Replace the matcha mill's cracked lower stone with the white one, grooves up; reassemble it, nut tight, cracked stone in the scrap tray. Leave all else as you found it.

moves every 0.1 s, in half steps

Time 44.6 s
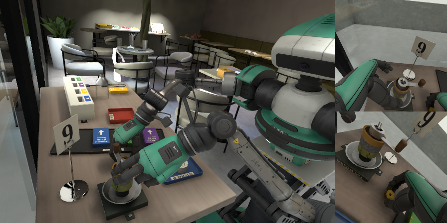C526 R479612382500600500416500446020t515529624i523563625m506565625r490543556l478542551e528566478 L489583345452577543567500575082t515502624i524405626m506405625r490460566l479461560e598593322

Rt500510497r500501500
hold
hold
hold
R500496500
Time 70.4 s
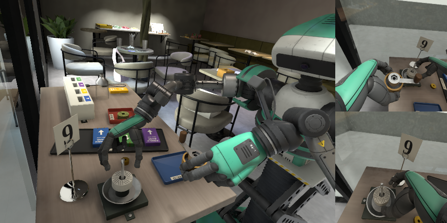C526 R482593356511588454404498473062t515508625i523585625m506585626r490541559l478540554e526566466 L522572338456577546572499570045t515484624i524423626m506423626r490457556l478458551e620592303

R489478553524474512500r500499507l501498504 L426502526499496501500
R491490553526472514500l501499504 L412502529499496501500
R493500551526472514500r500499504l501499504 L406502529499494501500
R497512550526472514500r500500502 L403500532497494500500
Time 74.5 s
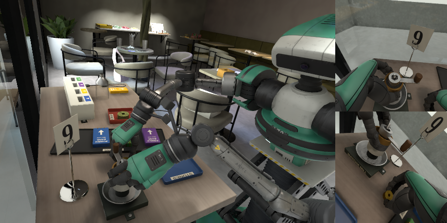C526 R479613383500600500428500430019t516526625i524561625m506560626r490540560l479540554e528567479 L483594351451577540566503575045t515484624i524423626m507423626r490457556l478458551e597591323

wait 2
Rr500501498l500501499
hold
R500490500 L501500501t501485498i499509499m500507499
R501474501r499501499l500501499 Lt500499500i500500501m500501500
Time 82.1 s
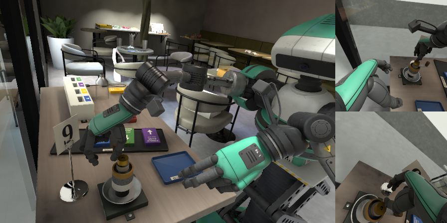C526 R473583349500600500406500467026t515530623i524571626m506571625r490540565l479539559e530550436 L525573337456577547572500569078t515500624i524406625m507407625r490460566l479461560e623592302

R529500516t496491501
Rt499490501
Rt501491501
Rt502493501
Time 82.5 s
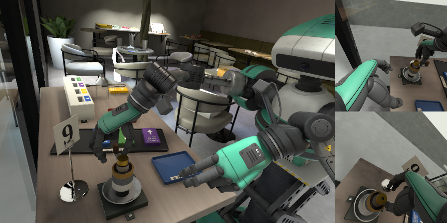C526 R477584351500600500406500466035t511521624i524571626m506571625r490540566l479539559e528550440 L526573337456577547572500569078t515500624i524406625m507407625r490460566l479461560e623592302

Rt503495501
hold
Rt503499500
Rt503500500
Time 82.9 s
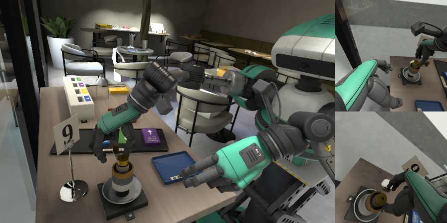C526 R477584351500600500406500466039t513517625i524571626m506571625r490540566l479539559e529550439 L526573337456577546572500569078t515500624i524406625m507407625r490460566l479461560e623592302

Rt503501500
Rt503502500
R501498499
R510498493500496500500t503503500
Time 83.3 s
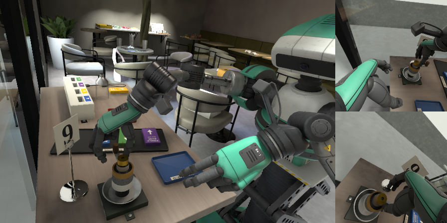C526 R477584351500600500406500466039t514517625i524571626m506571625r490540566l479539559e528550440 L526573337456577546572500569078t515500624i524406625m507407625r490460566l479461560e623592302

R524498484500488500500
R526500472500482500500t503504500
R519500463500480500500
R502500460500480500500t504505499
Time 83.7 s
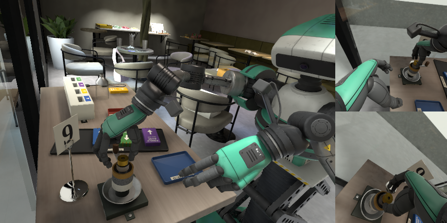C526 R481584348500600500409500458039t514517625i524571626m506571625r490540566l479539559e529550438 L526573337456577546572500569078t515500624i524406625m507407625r490460566l479461560e623592302

R484500465500480500500t503506499
R471500478500480500500t502506499
R464498494500480500500t499505499
R468498514500484500500t498504499
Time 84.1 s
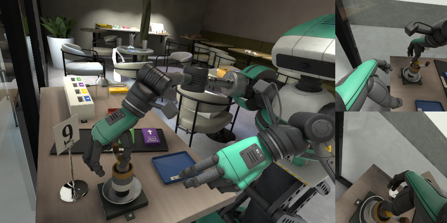C526 R477584341500600501417501444034t520522624i524571626m506571625r490540566l479539559e531550432 L526573337456577546572500569078t515500624i524406625m507407625r490460566l479461560e623592302

R478498532499490501500t496502500
R495502540499494501500t494499500
R514502541t493494501
R529502528t495490502
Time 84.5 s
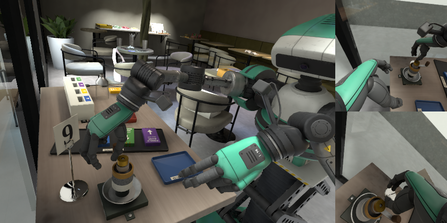C526 R474583347500600500420500440026t514530622i524571626m506571625r490540566l479539559e528551439 L525573337456577547572500569078t515500624i524406625m507407625r490460566l479461560e623592302

R540502510501500499500t498488502
R538500489t501489502
R530500474t503492501
R526500478500492500500t505495501
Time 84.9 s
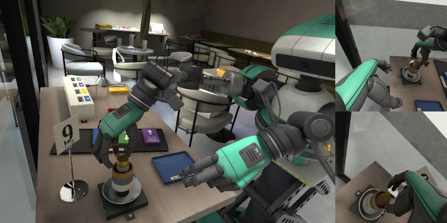C526 R481583347500600501420500440039t508517624i524571626m506571625r490540566l479539559e528551441 L526573337456577546572500569078t515500624i524406625m507407625r490460566l479461560e623592302

R530502498500482500500t508498501
R519500515500474500500t507502500
R499498521500472500500t502506500
R489498514499478499500t500507499
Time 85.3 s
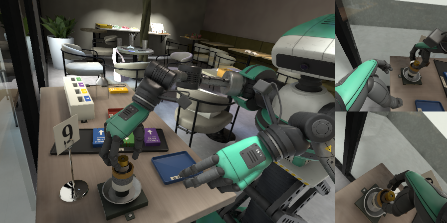C526 R484583348500600500431500428039t516517625i524571626m506571625r490540566l479539559e527553445 L526573337456577546572500569078t515500624i524406625m507407625r490460566l479461560e623592302

hold
hold
hold
hold
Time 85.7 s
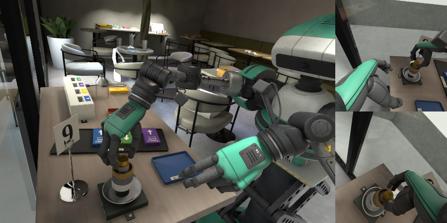C526 R483583349500600500434500425034t516522624i524571626m506571625r490540566l479539559e527553446 L526573337456577546572500569078t515500624i524406625m507407625r490460566l479461560e623592302

hold
R501500501
R501502501
hold
hold
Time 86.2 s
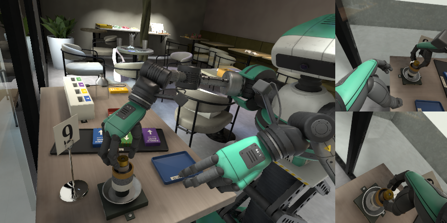C526 R483584349500600500434500425034t516522624i524571626m506571625r490540566l479539559e527553446 L526573337456577546572500569078t515500624i524406625m507407625r490460566l479461560e623592302

hold
Rt499502500i500496500m500497500
Rt499504500i500494500m500495500
hold
Rt500504500i500494500m500495500
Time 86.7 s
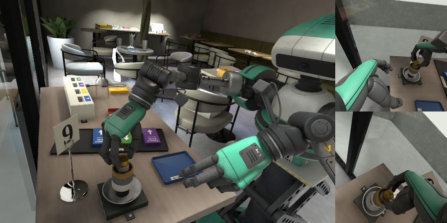C526 R483584349500600500434500425025t515526624i524565626m506567625r490540566l479539559e527553446 L526573337456577546572500569078t515500624i524406625m507407625r490460566l479461560e623592302

Rt500503500i500494500m500495500
Rt500503500i500499499m500495500
Rt501504499i499496499m500498499
R501498501500502500500t502517495i498490497m500493497r500500498l500500498
R501498501500514500500t503528490i497484495m500488494r500500497l501500497
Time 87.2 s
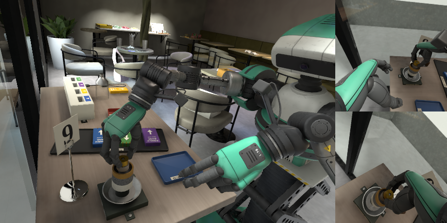C526 R483584349500600500433500426020t515528624i524563626m506564625r490540565l478539558e527553446 L526573337456577546572500569078t515500624i524406625m507407625r490460566l479461560e623592302

R501498501500528500500t502522493i498487496m500490496
R500498500501536501500t502522493i498486496m499489496r500500497l501501497
R500498500501536501500t503523492i498486495m499489495r500500497
R499498501500536500500m499488495l500500498
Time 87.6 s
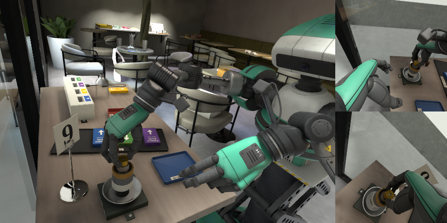C526 R483584348500600500417500444018t512529624i525561625m506563625r490540561l479540555e527552444 L526573337456577546572500569078t515500624i524406625m507407625r490460566l479461560e623592302

R500498503500538500500t507526491i497487495m500487494r500500497l500500498
R500498503500538500500t508529489i496486495m499486494l500500498
R500498503500538500500t509532487i496484494m499484493r500501497l500501498
R500498503500538500500l500501498
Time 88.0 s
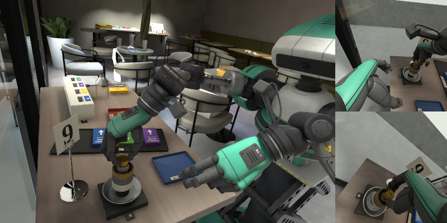C526 R483584348500600500406500467017t509530623i524560625m506564625r490541558l479540553e528550440 L526573337456577547572500569078t515500624i524406625m507407625r490460566l479461560e623592302

R499498504500536500500r500501498
R499498504500528500500t514531487m499483492r500501499l500501499
R500498503500498500500
Rt517531487r499501499
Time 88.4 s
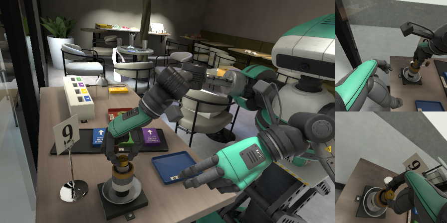C526 R483584348500600500403500475017t507530623i525559625m507564625r490542557l478542551e529549437 L526573337456577547572500569078t515500624i524406625m507407625r490460566l479461560e623592302

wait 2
Rt517532487r500501499
Rt515527490i497487495m499485493
R500498503t507512497i498495498m499493497
Rt499500500i500501500m500501500r500499500
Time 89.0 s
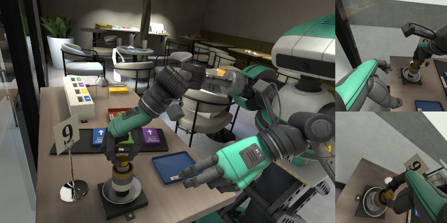C526 R483584348500600500403500475017t508529623i525559625m507564625r490543556l478542551e529549438 L526573337456577547572500569078t515500624i524406625m507407625r490460566l479461560e623592302

Rt500499500
Rt501498500i500502500m500501500
R500498503t501498500i500502500m500502500
R500496503t502496500i500505500m500504500r500500501
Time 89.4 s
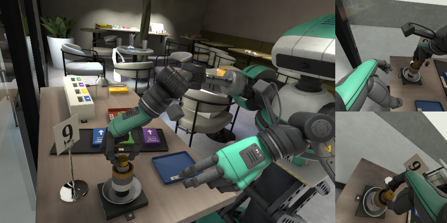C526 R483584348500600500403500475022t507527623i525562625m507567626r490542556l478542551e529549438 L526573337456577547572500569078t515500624i524406625m507407625r490460566l479461560e623592302

R500486503t504492501i499513500m500509500r500499504l500500503
R500474503t505487501i499520499m500513500l500499504
R502458513497502500500t505489501i499515500r500499507l501498506
R501446528494504500500i499507500
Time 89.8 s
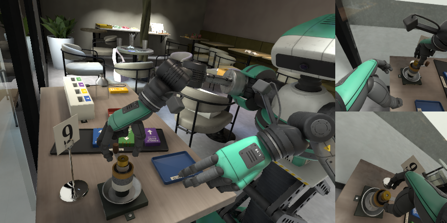C526 R483579349500600499403500476049t512515624i524580625m507579626r490541561l478540555e529547438 L526573337456577547572500569078t515500624i524406625m507407625r490460566l479461560e623592302

R497448558486510500500t502498500r500500504l500500502
R494460588480514500500r500500502l500500502
R493472606477518501500t501500500r500500502
R493476609476520499500l501499502
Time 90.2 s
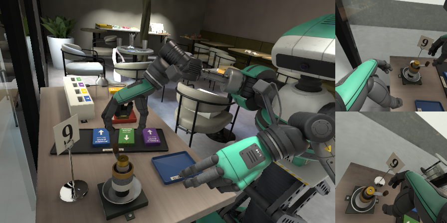C526 R482570364498599487401496485052t514513624i524581625m507581626r490540565l478540559e526546456 L526573337456577547572500569078t515500624i524406625m507407625r490460566l479461560e623592302

R494480596479518499500
R496484582483514500500
R497490561486510500500
R498492542490508499500
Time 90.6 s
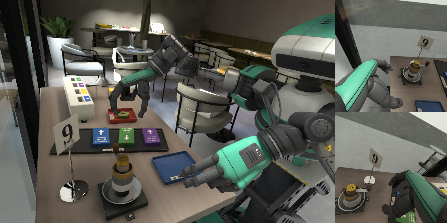C526 R480567381496596474400494496052t515513624i524581625m507581626r490540566l479539560e527549474 L526573337456577547572500569078t515500624i524406625m507407625r490460566l479461560e623592302

R499496524496504499500
hold
hold
hold
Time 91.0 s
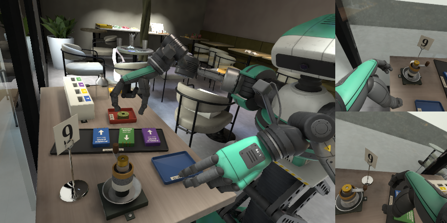C526 R480566384496596472400495498052t515513624i524581625m507581626r490540566l479539560e528549477 L526573337456577546572500569078t515500624i524406625m507407625r490460566l479461560e623592302

hold
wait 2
R499498499
hold
hold
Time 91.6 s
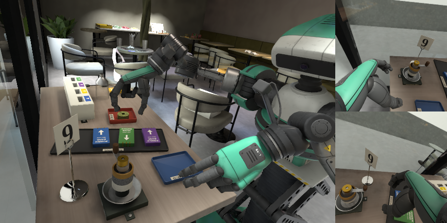C526 R480566383496596472400495498052t515513624i524581625m507581626r490540566l479539560e528549477 L526573337456577546572500569078t515500624i524406625m507407625r490460566l479461560e623592302

hold
hold
hold
hold
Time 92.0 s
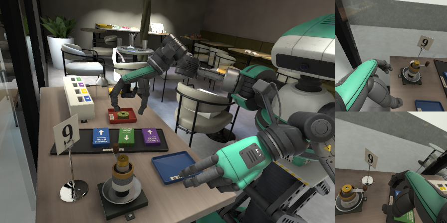C526 R480566383496596472400495498052t515513624i524581625m507581626r490540566l479539560e528549477 L526573337456577546572500569078t515500624i524406625m507407625r490460566l479461560e623592302

hold
hold
hold
hold
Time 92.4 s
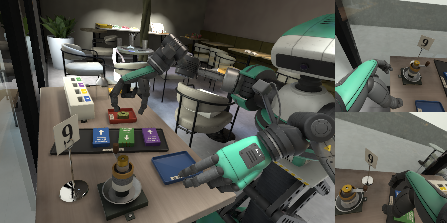C526 R480566383496596472400495498052t515513624i524581625m507581626r490540566l479539560e528549477 L526573337456577546572500569078t515500624i524406625m507407625r490460566l479461560e623592302

done
